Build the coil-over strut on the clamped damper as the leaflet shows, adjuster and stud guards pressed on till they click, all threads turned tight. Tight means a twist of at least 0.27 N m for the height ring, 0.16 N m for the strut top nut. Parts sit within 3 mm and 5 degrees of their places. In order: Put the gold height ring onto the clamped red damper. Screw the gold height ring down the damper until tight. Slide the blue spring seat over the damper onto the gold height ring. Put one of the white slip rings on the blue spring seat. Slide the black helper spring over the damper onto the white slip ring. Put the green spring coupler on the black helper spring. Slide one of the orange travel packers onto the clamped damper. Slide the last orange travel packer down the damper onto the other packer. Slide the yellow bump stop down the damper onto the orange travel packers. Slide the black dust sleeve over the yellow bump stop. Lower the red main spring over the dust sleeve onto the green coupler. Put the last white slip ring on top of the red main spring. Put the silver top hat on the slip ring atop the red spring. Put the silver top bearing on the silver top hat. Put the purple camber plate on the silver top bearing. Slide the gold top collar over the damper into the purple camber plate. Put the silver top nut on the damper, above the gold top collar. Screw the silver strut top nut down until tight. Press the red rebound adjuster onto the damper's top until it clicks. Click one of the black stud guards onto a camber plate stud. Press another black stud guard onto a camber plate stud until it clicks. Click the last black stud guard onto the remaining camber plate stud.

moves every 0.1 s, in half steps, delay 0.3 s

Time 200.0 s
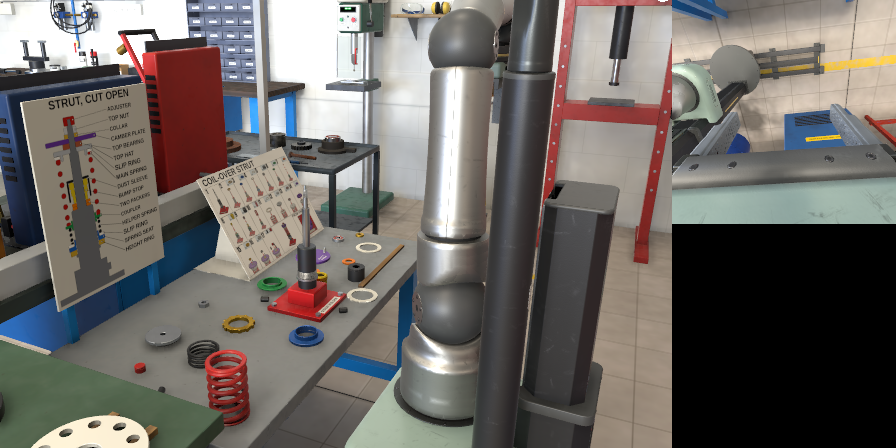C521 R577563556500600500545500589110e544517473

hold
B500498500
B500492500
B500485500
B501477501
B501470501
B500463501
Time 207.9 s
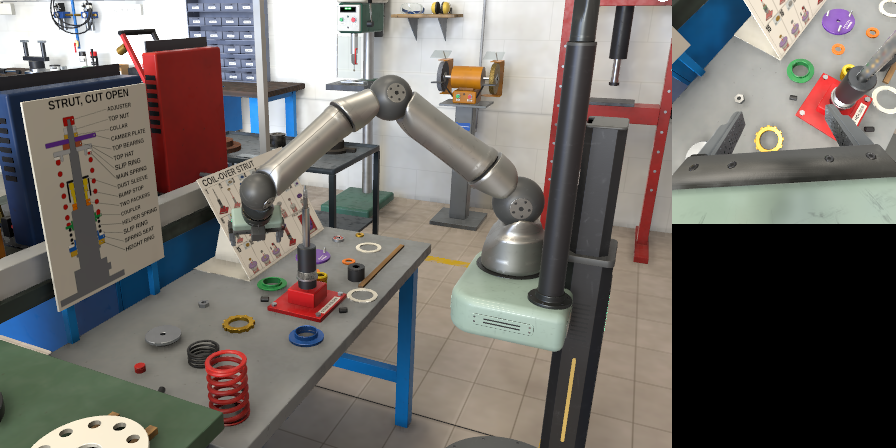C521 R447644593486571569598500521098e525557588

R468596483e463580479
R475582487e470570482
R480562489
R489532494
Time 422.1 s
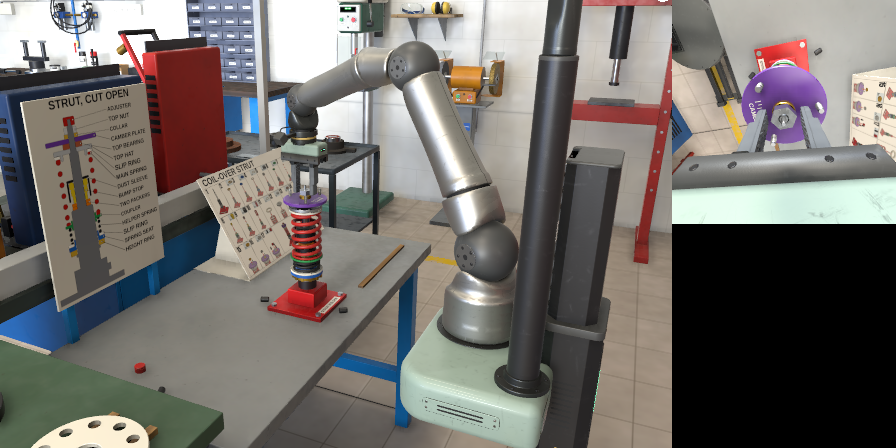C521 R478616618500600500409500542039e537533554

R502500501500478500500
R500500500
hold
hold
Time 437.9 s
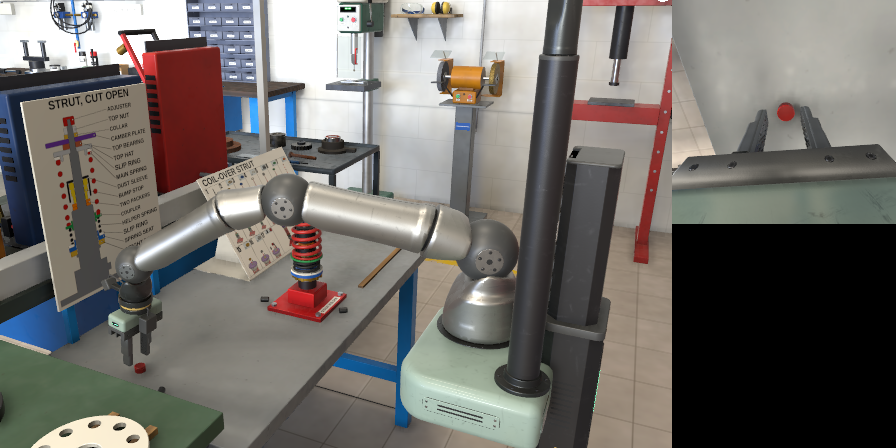C521 R388689538488599506548500588039e475592521

hold
hold
R501500498500500500461
hold
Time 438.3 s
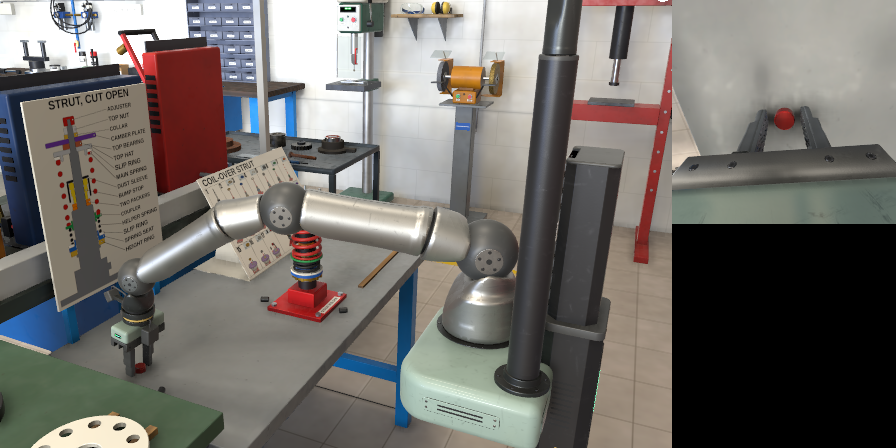C521 R388693539488599506548500588039e474594522

R500500500
hold
R500496500
R502476501
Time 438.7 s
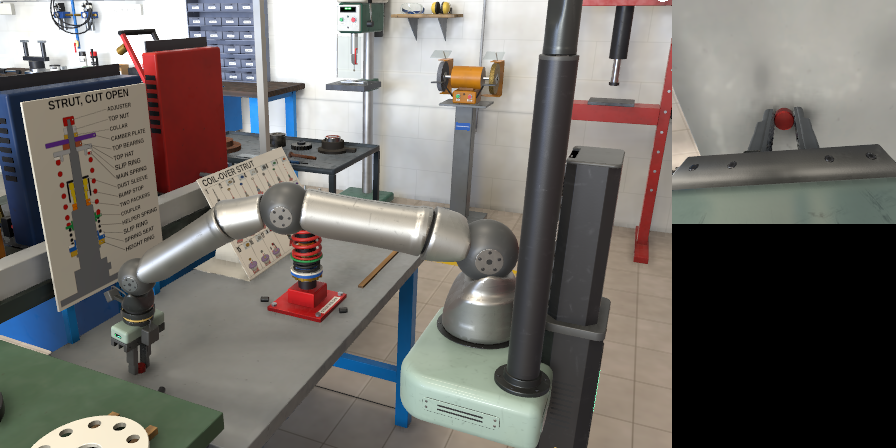C521 R388693539488599506548500588023e474594521

R506450506
R523432520500498500500
R541426535500496500500
R554426547500496500500
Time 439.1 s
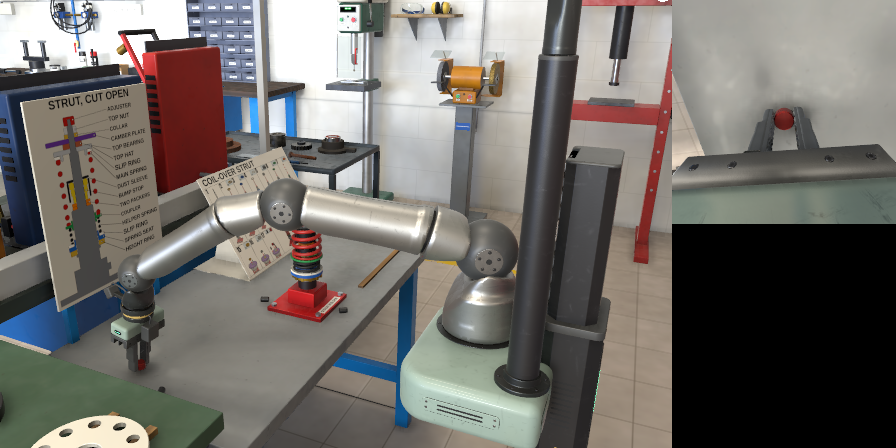C521 R388690539488599506548500588023e475592521

R560430553501496498500
R562434556
R564436557
R564436557500498500500
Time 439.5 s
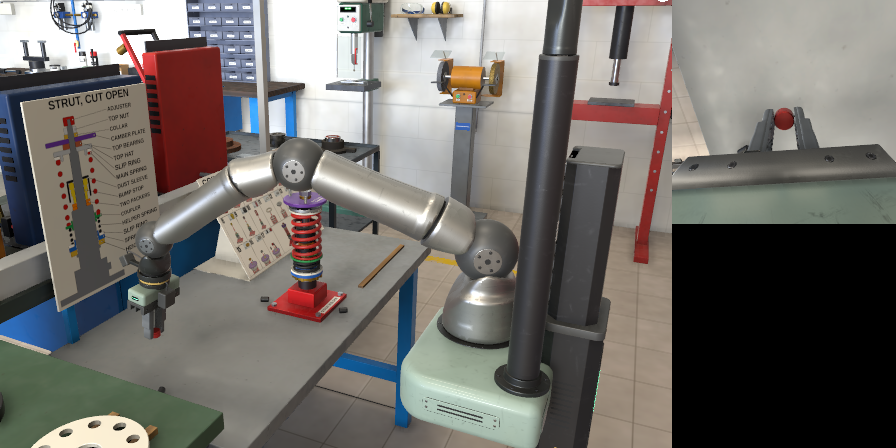C521 R398674547487599506546500589023e481574525

R564436557
R566436555
R564436555
R564436557
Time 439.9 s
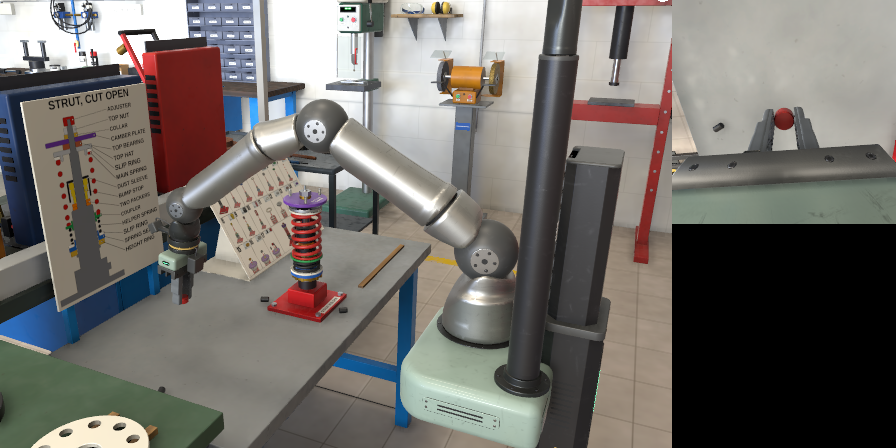C521 R414657562487599507544500590023e495553532

R564436557
R564436557
R564434557
R564436557499502497500
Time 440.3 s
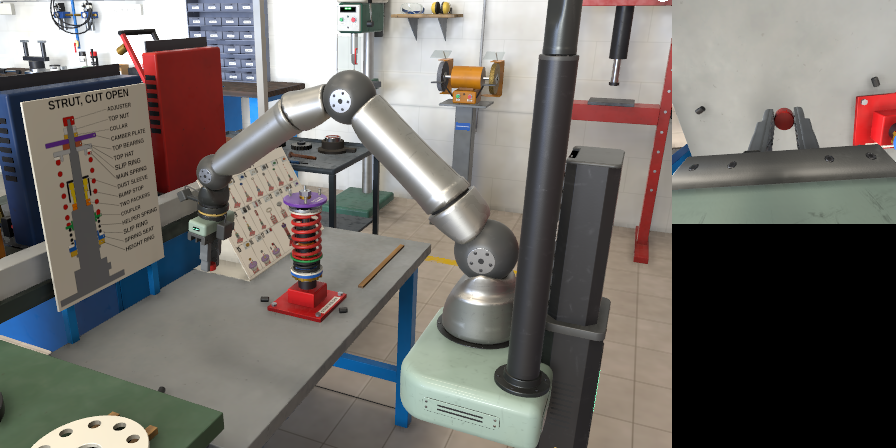C521 R428643574487599506544500590023e508542536

R564436557
R564436557500502500500
R564434555
R564436555500504500500
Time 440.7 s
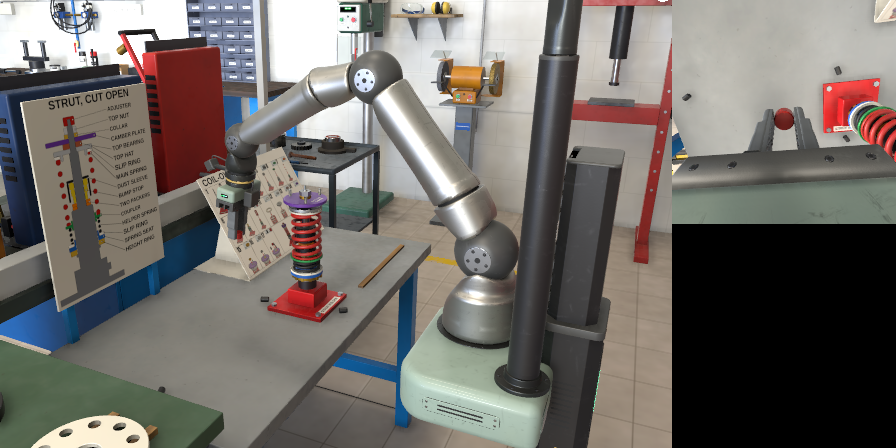C521 R440630585487599506545500589023e517536538

R564438557
R565438559501504498500
R567444560501504498500
R569458560500506500500
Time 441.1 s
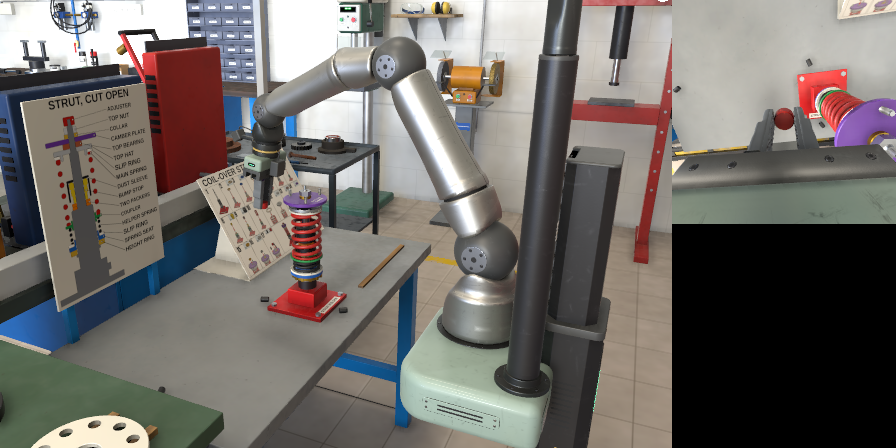C521 R455616598487599507547500588023e528530539

R567472560500506500500
R557490550
R542504539
R523506520
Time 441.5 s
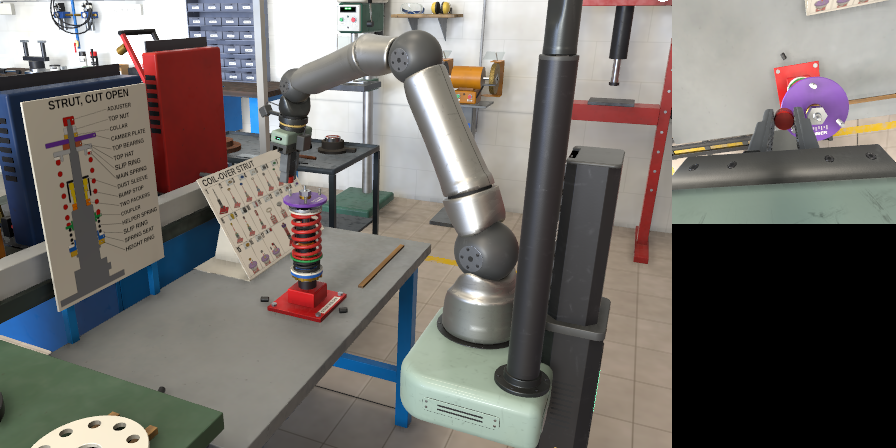C521 R470604611488599507550500587023e535527541

hold
hold
hold
R500506500
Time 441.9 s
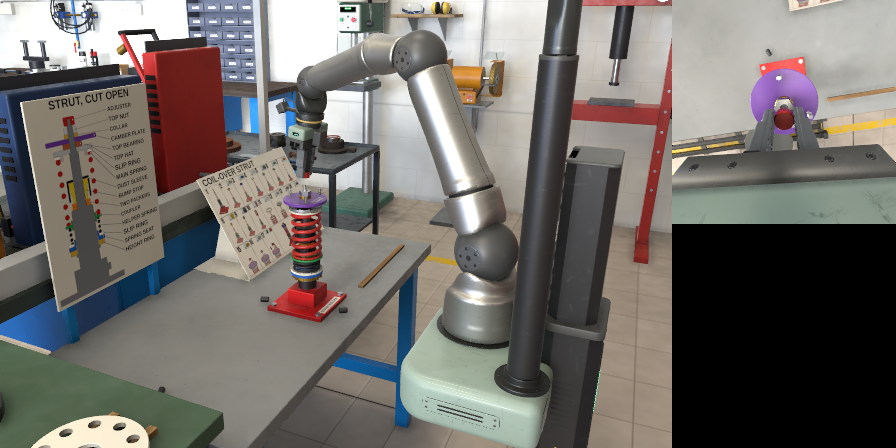C521 R478605618488599507551500586023e538527544

R500514500
R500518500
R498516499
R500514500
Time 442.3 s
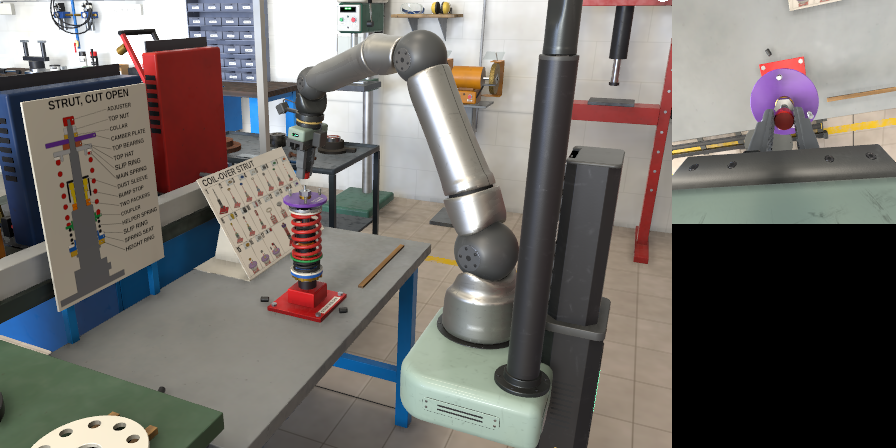C521 R478605618488599507551500586023e538527544

R500516500
R500516500
R500512500
R500508500
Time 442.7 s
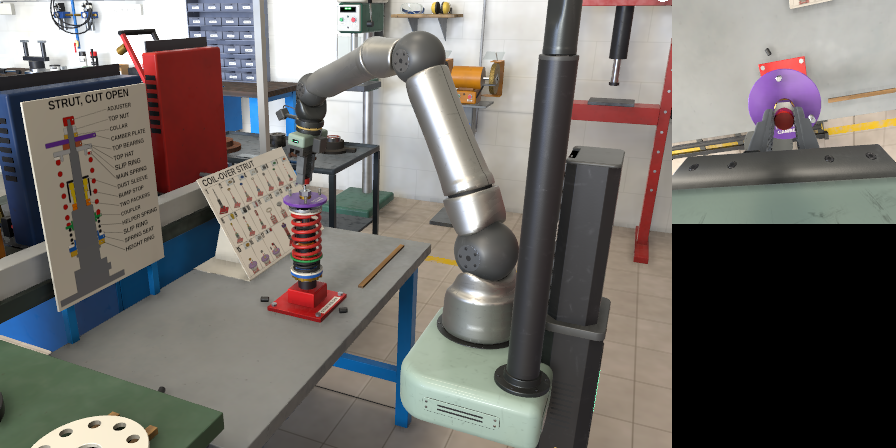C521 R478609618488599507551500586023e537528544

hold
hold
hold
R500502500
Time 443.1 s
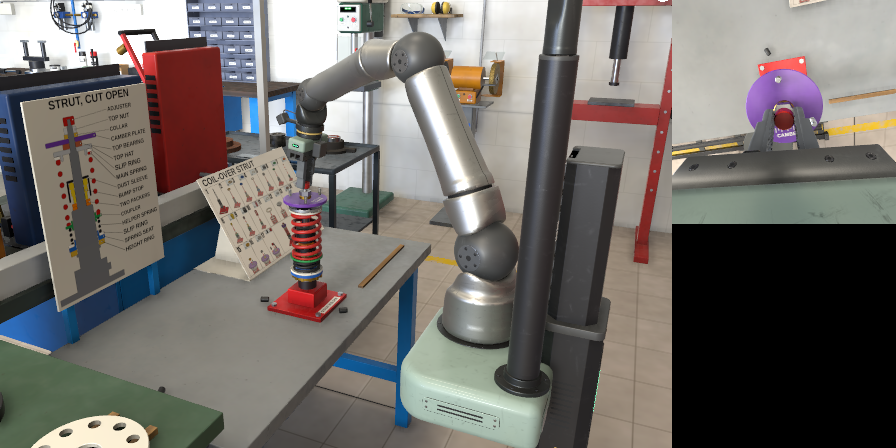C521 R477612618488599507551500586023e537528545

R500504500
R500510500
R500512500
R498516499
R497522501
R497524501
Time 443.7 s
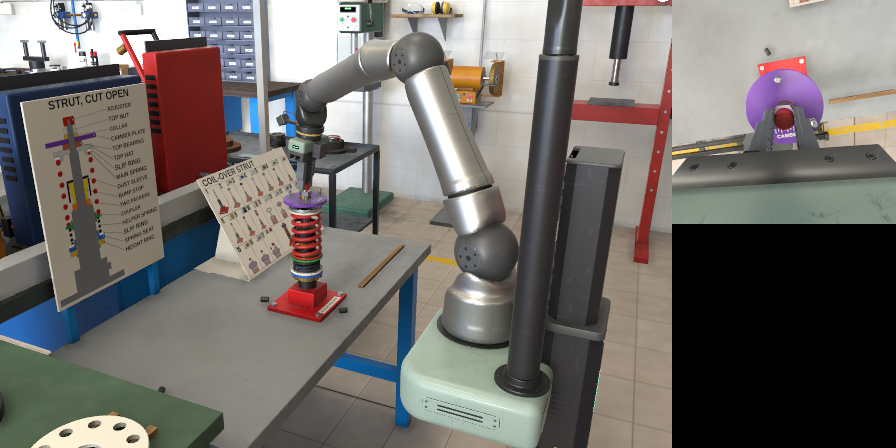C521 R477612618488599507551500586023e537528545

R497524501
hold
hold
R500516500
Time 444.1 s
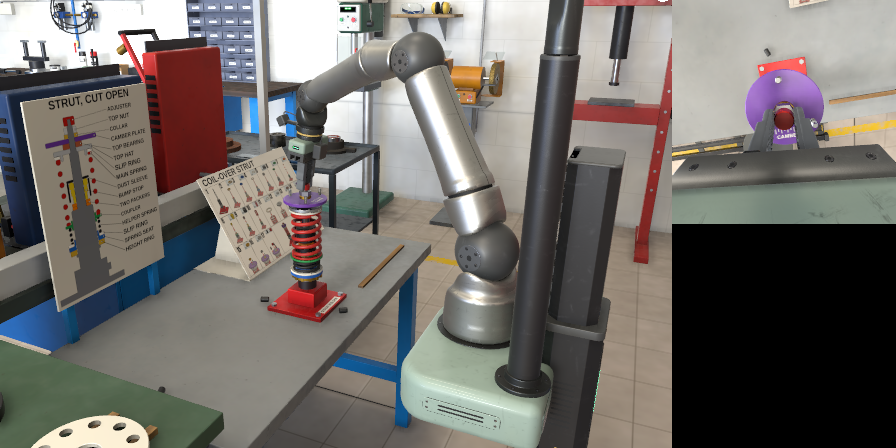C521 R477612618488599508551500586023e537528545

R500508500
R500502500
R500496500
R500494500
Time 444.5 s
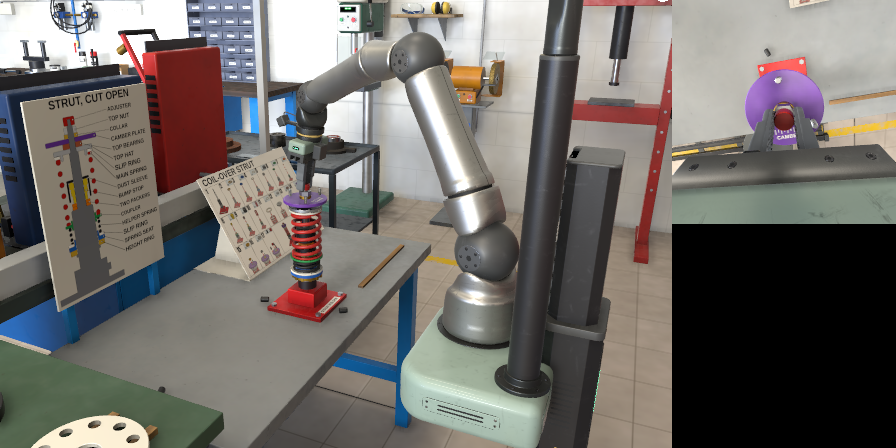C521 R477613618488599508550500586023e537528545

R500490500
hold
hold
R500490500499500502513
hold
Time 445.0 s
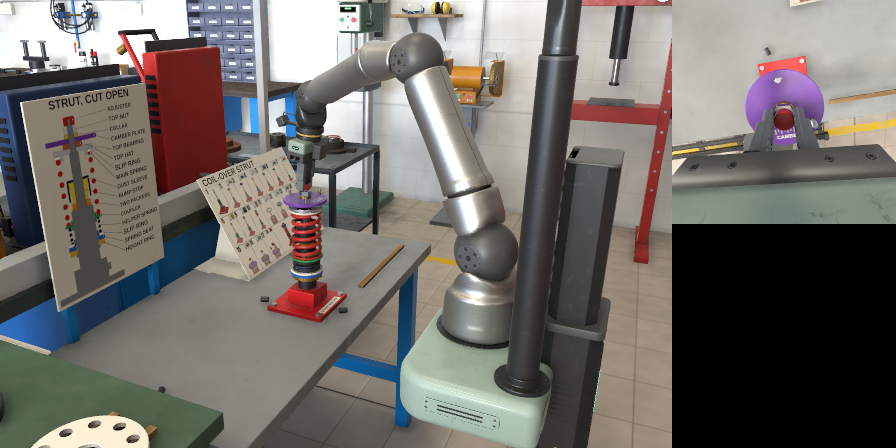C521 R477613618488599507550500586023e537528545

hold
hold
R501488498
R499458496
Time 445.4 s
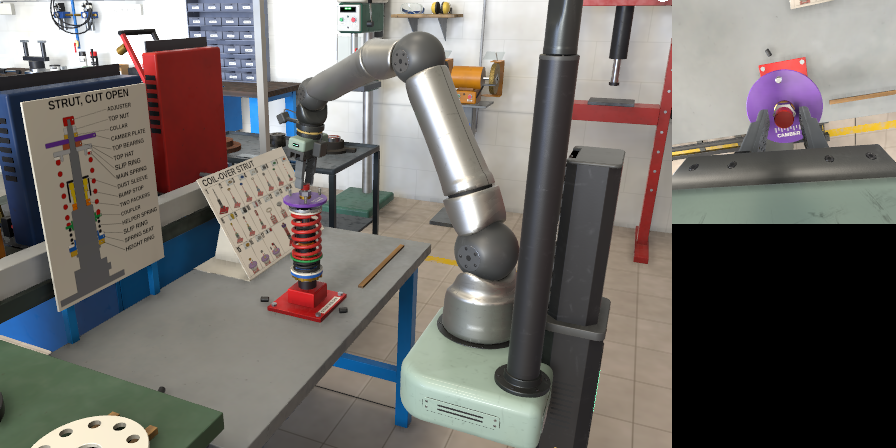C521 R477611618487599507550500586036e537528545

R484460478500490500500
R460494449501472503500
R445528429503458505500
R444546427503456505500
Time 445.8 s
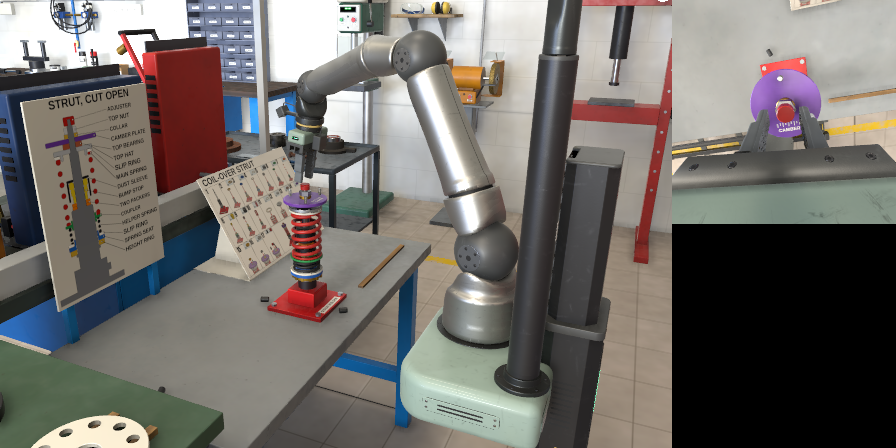C521 R477605618487599507550500587036e538527544

R446554428502456507500
R447560430500456506500
R449558431500456506493
R446558428500456506500
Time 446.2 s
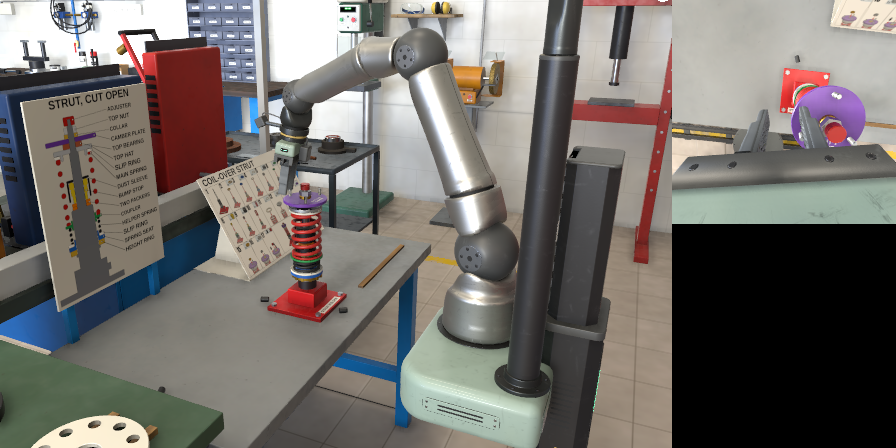C521 R464614600481598503517500599036e537526540

R448558428500456506500
R448558428498456506500
R448558428498456506500
R450556429498456506500
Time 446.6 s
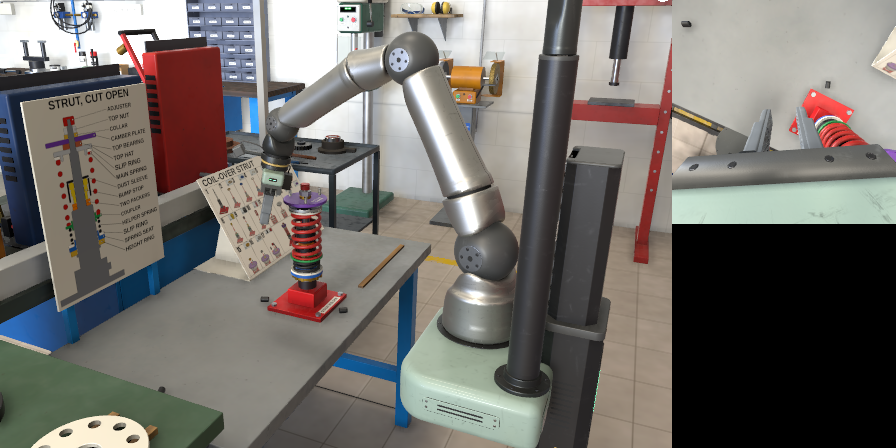C521 R452627584477597496482500598029e532529542

R450556429496456507500
R448558428496456507500
R450558429496458505500
R450556429496458505500
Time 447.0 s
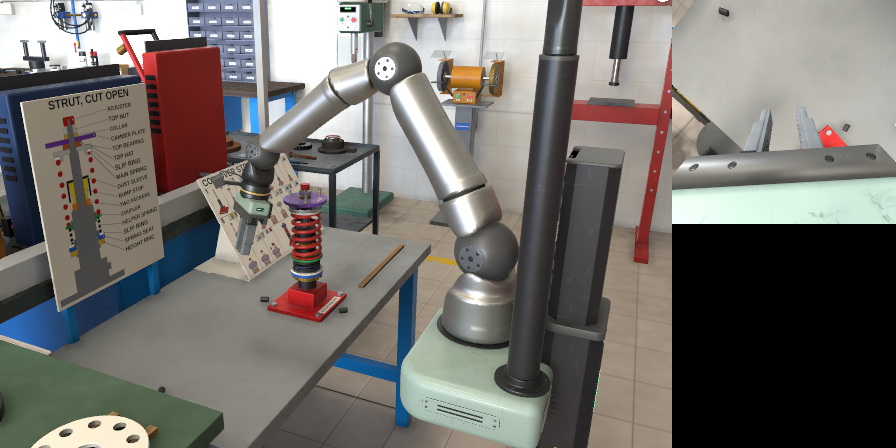C521 R441640568476596486450500586029e524534546

R450558429496458505500
R450558427496458505500
R450558427494458504500
R452558429494458504500
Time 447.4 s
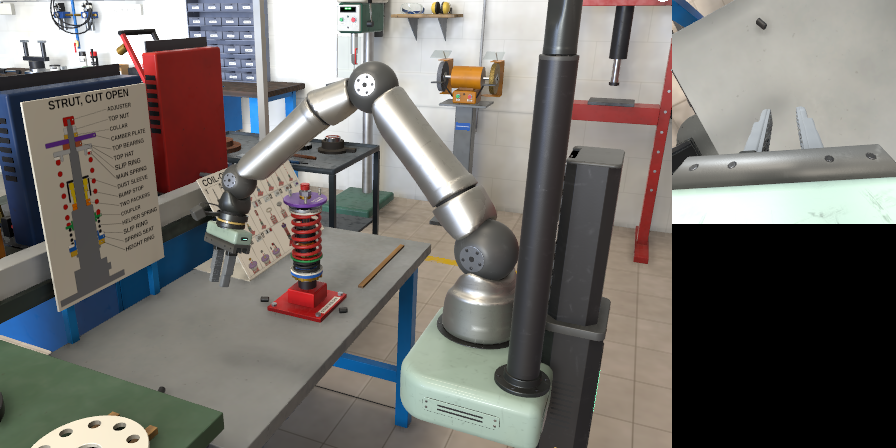C521 R431651554479595476427500568029e516542550

R452558429495460503500
R452556427495460503500
R452558429493460502500
R453556432493462502500e440582476
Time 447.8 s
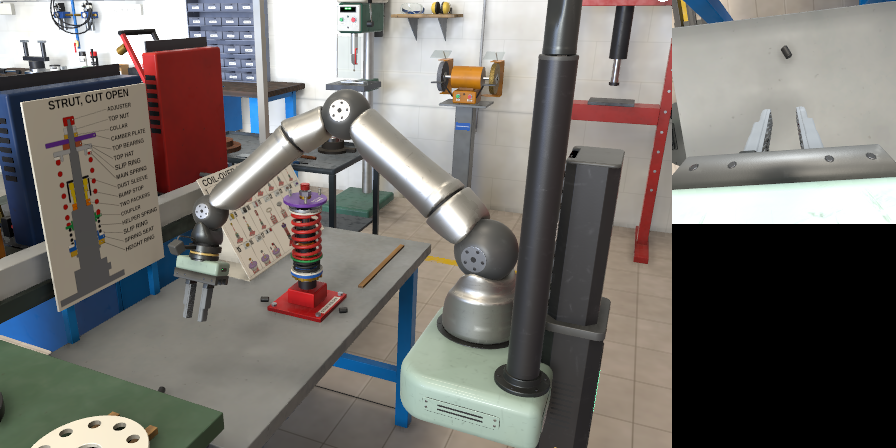C521 R418666536487593466407500537029e500559553

R459550438495466503500
R468540450496474501500
R479526468497484501500
R490512486499492502500
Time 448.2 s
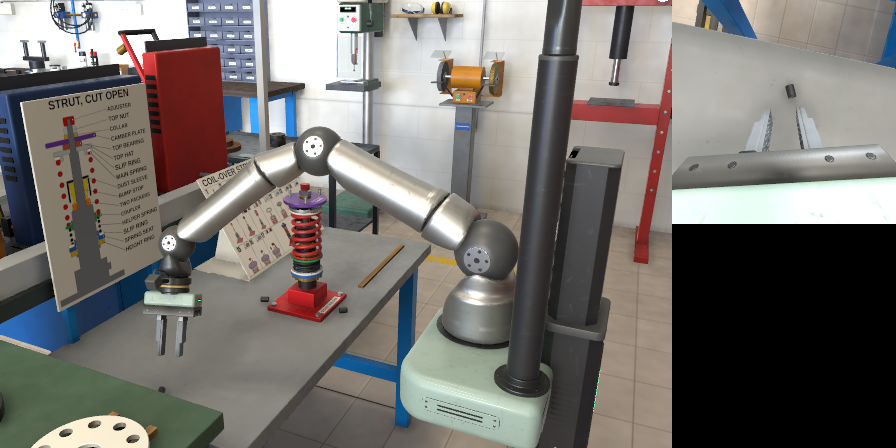C521 R408678520497591459400500508029e487577548

hold
hold
hold
R504526501500498500500
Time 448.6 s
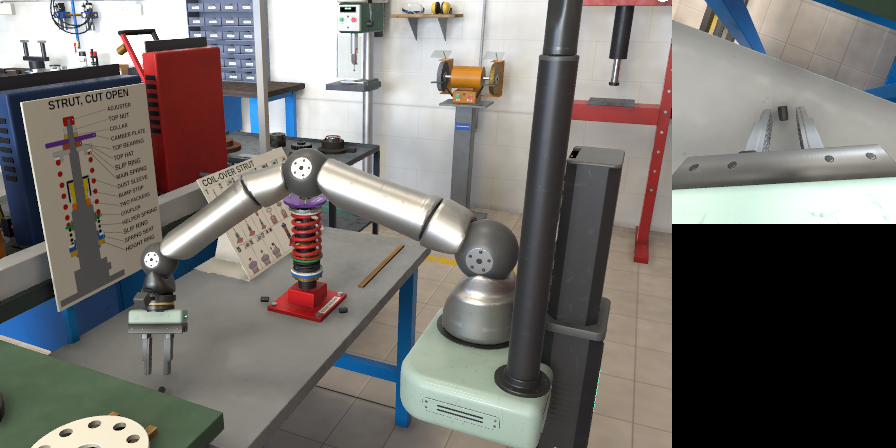C521 R406682516500591458400500500029e484583545

R505550504500496500500
R503550503
R502536501
R500522500
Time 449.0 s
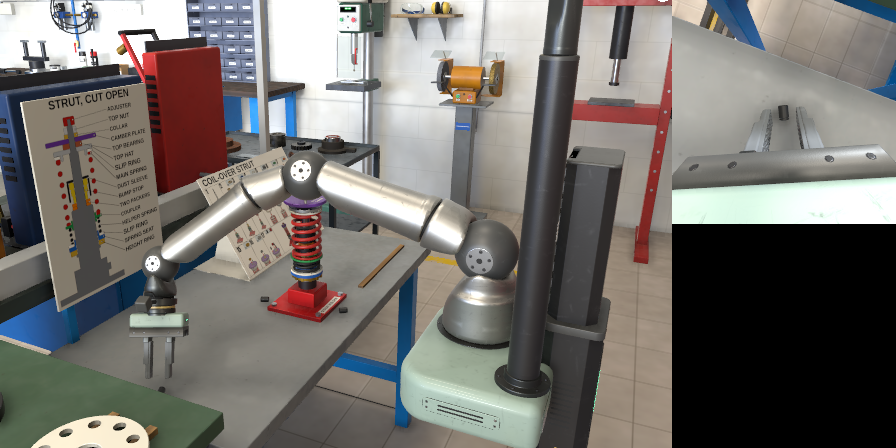C521 R406686516501591458400500499029e483585546

R500510500500500500471
hold
hold
hold
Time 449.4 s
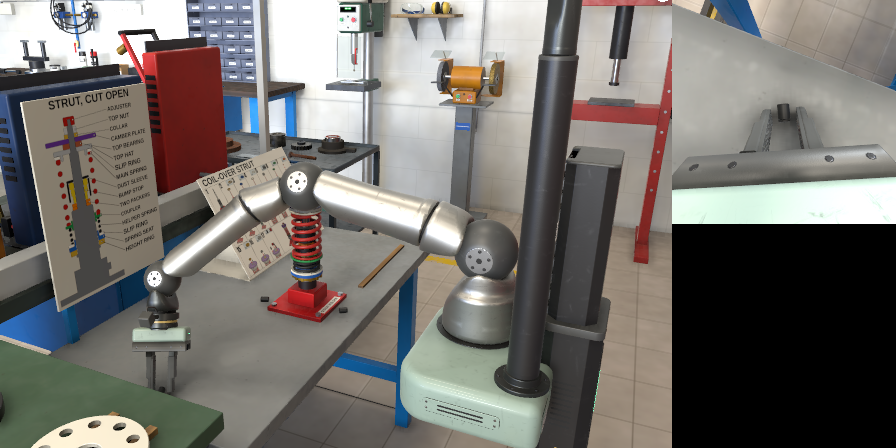C521 R406693516501591458400500498029e482591546

R500496500
R501474503
R504450508500502500500
R514432528503510499500
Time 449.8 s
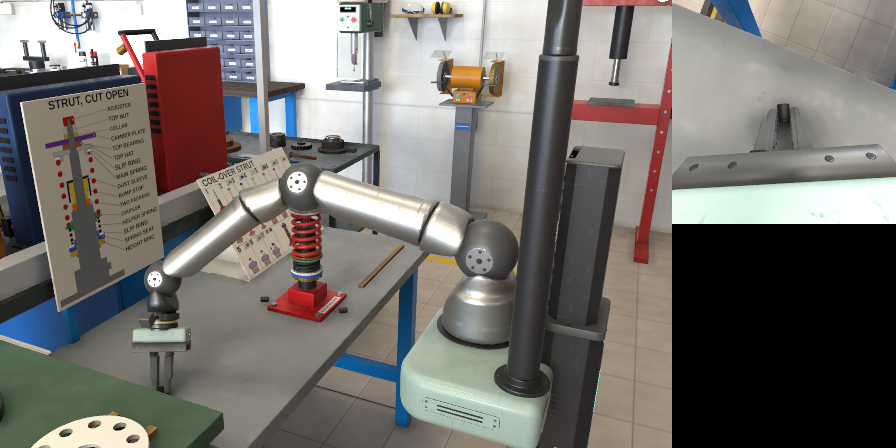C521 R406693516501591458400500499014e482591546

R526424549506518500500
R533424566509524499500
R537430573511526497500
R540434576514526496500
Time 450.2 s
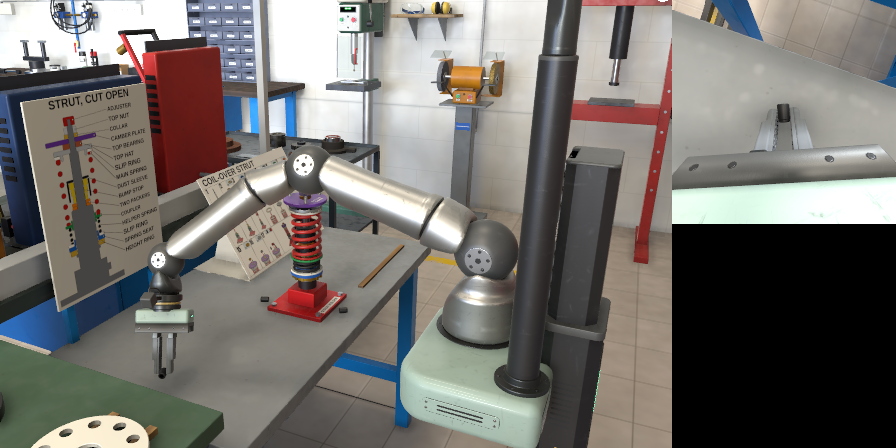C521 R409681521498591459400500504014e485582548

R541434579518526495500
R543434581521526492500
R543434581522526490500
R545434580525524489500
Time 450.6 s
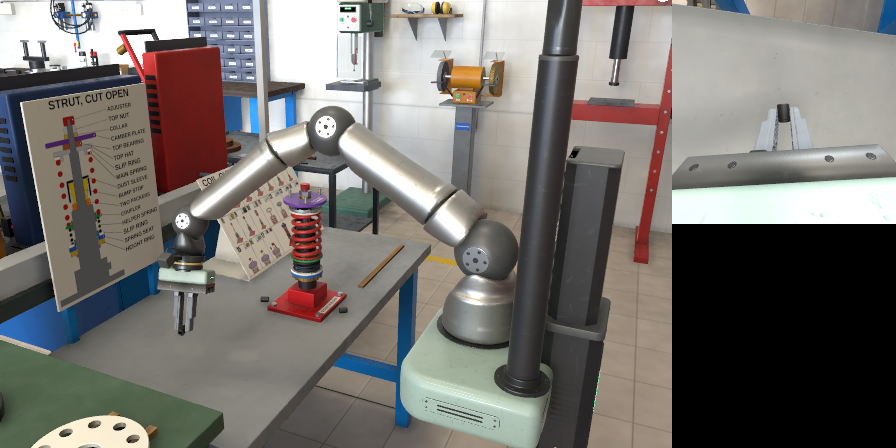C521 R417665537492595469403500524014e496563551

R545434582528524486500
R545434582531524483500
R547434583533524482500
R548434583535522478500
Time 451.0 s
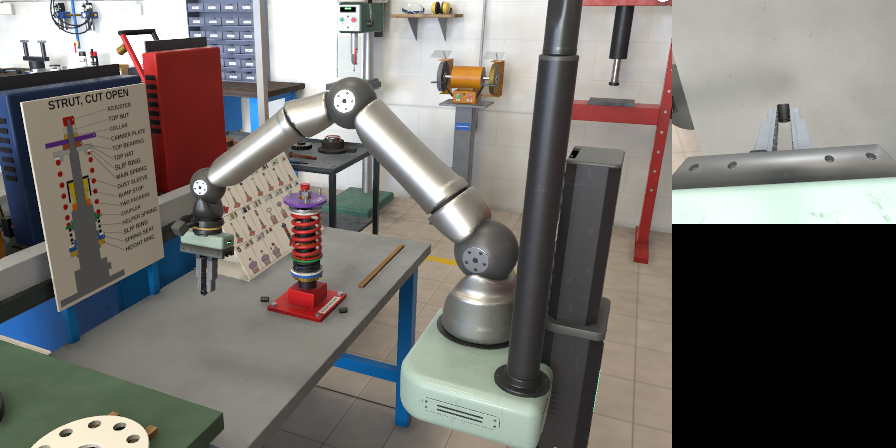C521 R428649558496600491411500545014e507546545

R548432583536522474500
R547432581537522470500
R548432579536522468500
R548434577536520468500
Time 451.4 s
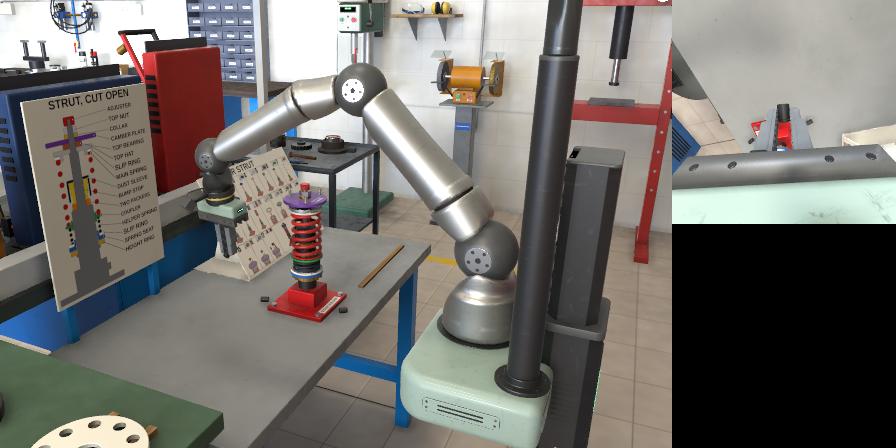C521 R439634577512598516420500560014e510541538

R547436574535518465500
R545436569533518463500
R543442569534516461500
R545450569532516460500
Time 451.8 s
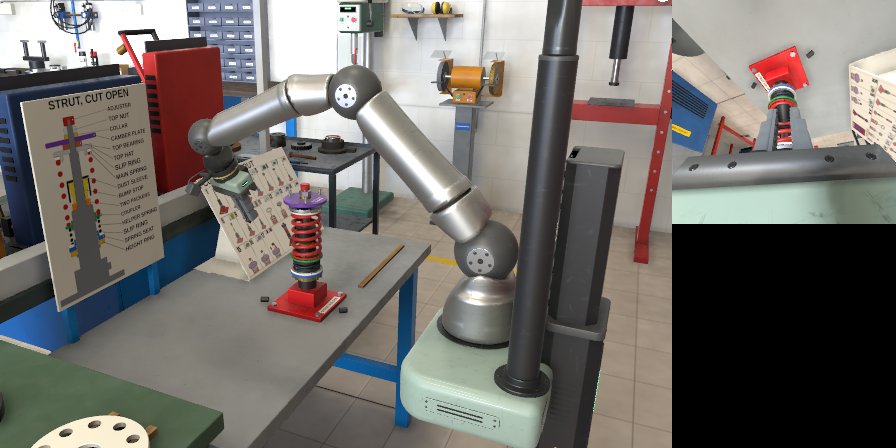C521 R449620592535587535430500571014e507542536

R545460567530516459500
R543476567528514461500
R542490564524510466500
R538506559515506480500
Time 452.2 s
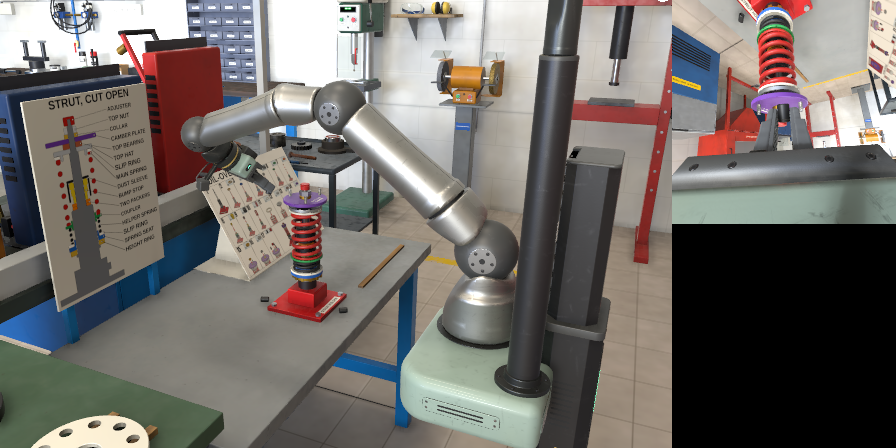C521 R459608607562563547440500580014e500549537

R529516547
R515512526
hold
hold
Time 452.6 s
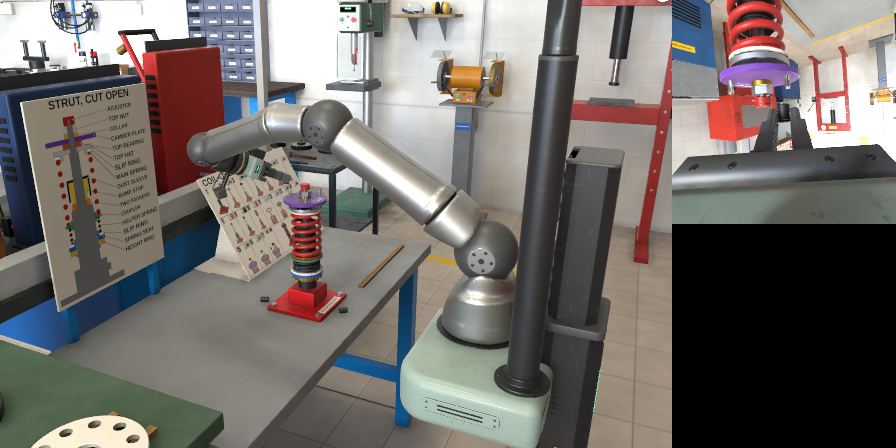C521 R468607621576542549446499584014e495558541

hold
R500508500
R498514499
R498516499
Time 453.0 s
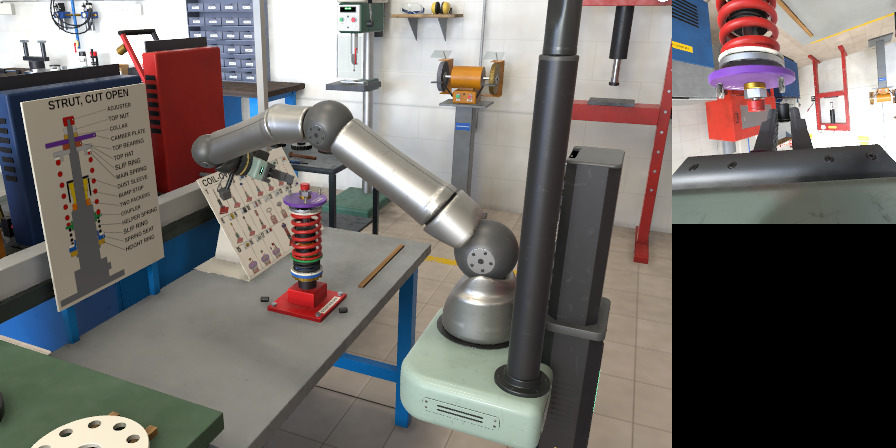C521 R469608623576542550445499584014e495559543

R500516500
R500516500
R500514500
R500508500
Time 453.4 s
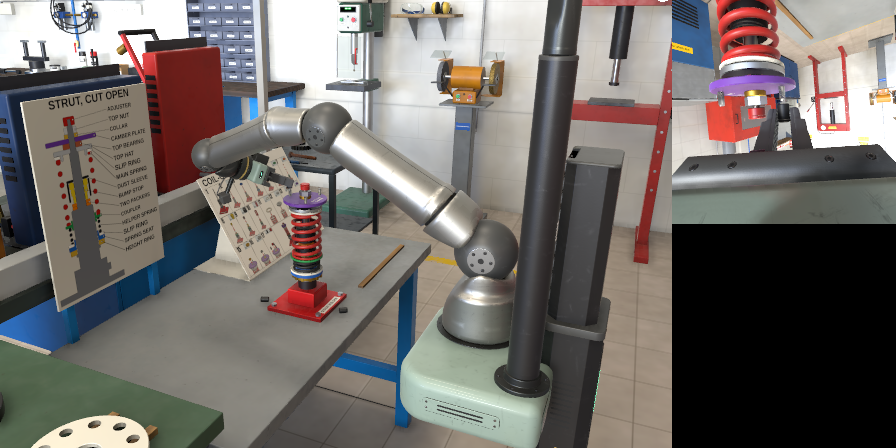C521 R468611623576542550445499584014e494560543

hold
hold
R500504500
R500508500
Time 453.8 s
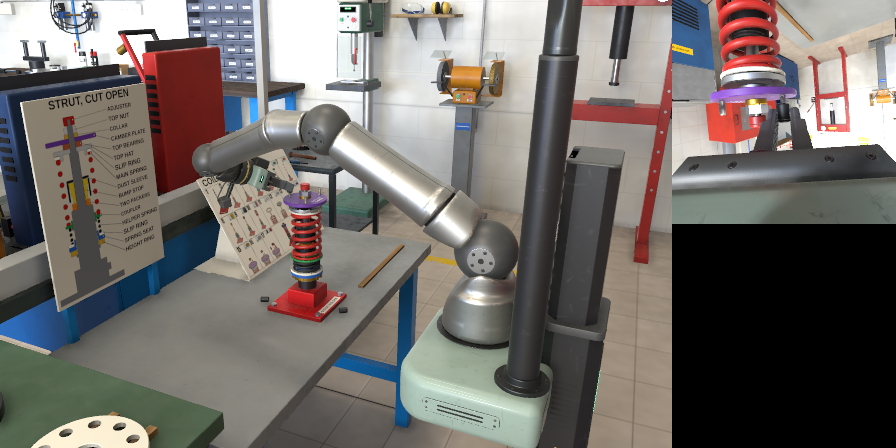C521 R468613623576543550445500584014e494561543

R500508500
R500508500
R500510500
R502512501
R504512501
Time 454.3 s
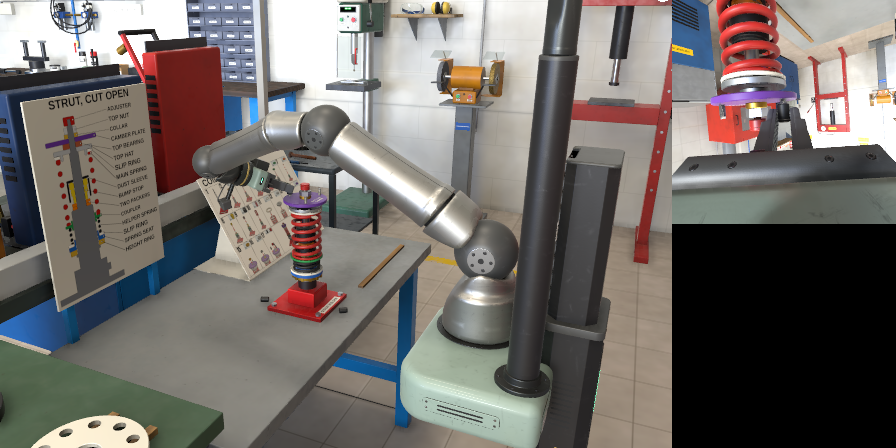C521 R468614623576543550445499584014e493561543

R504514501498500499500
R504516501
R504516501
hold
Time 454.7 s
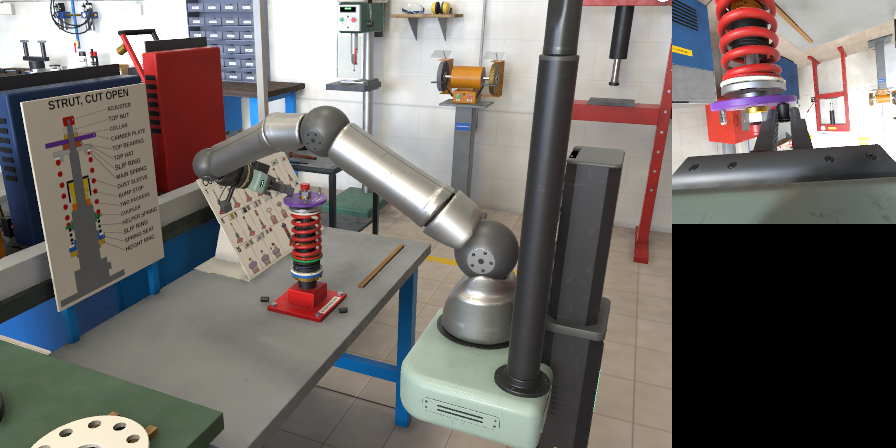C521 R469616623576542550445499584014e493562543

hold
R504510501
R502504501
R500498500
R499494497
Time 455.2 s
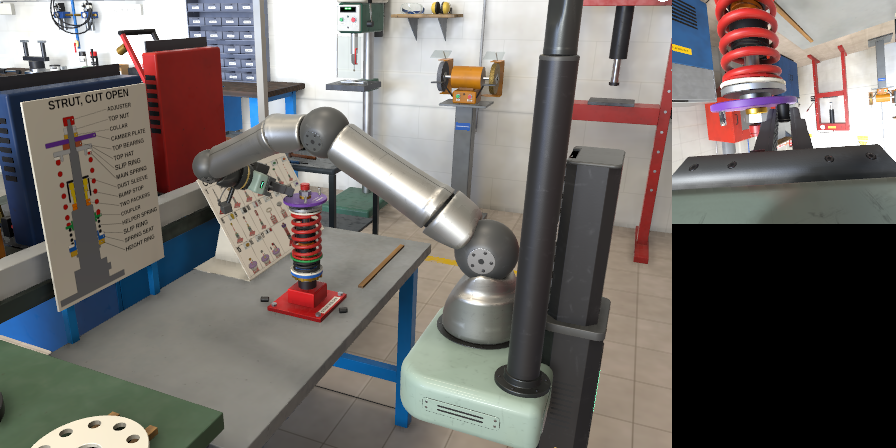C521 R469616623576541550445499584014e493562543

R498492499
R498492499
hold
hold
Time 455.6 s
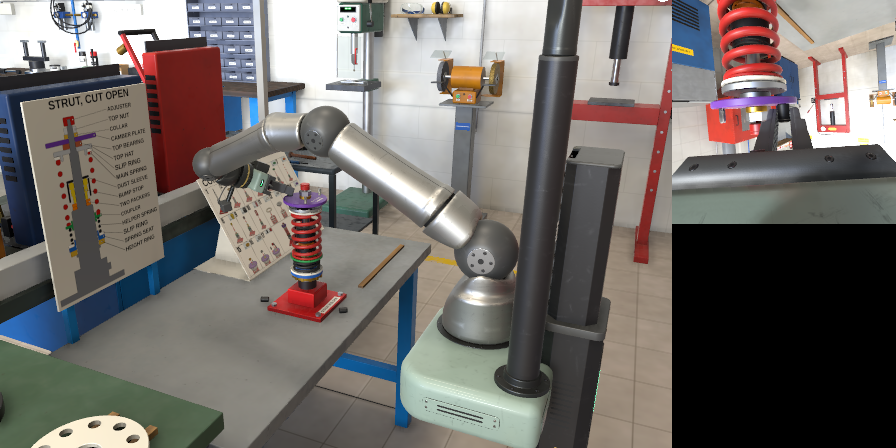C521 R469615623576543549445500584014e493562543

R498494499501500498513
hold
hold
hold
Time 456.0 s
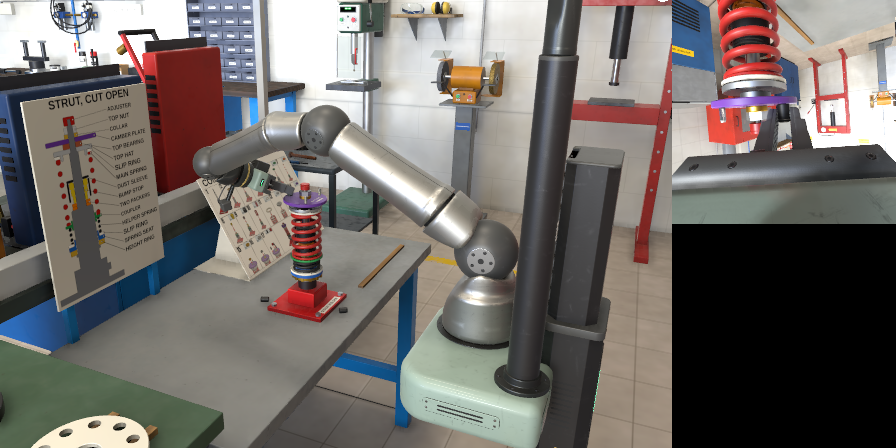C521 R469615623576543549446500584017e494561543

R500484500499500502500
R503456499496500505500
R515442492491504516500
R533446483482508530500
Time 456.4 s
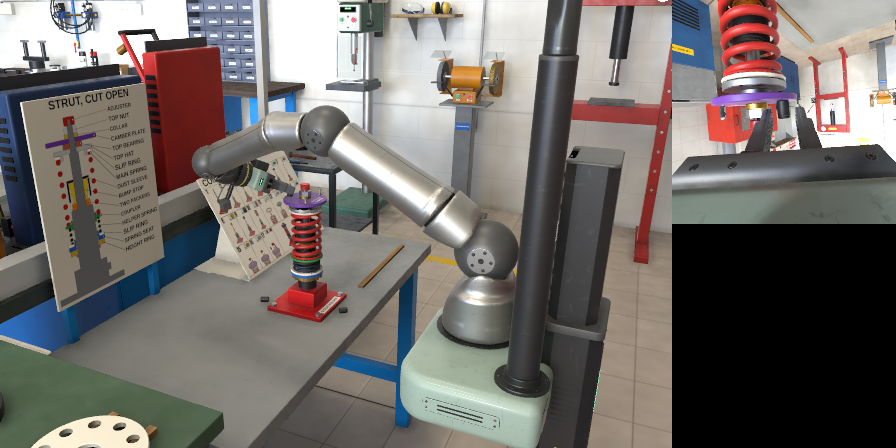C521 R468613623576543549446500584027e494561543

R553460480477512539500
R565480475476514541500
R570496472478514541500
R571504469480516542500
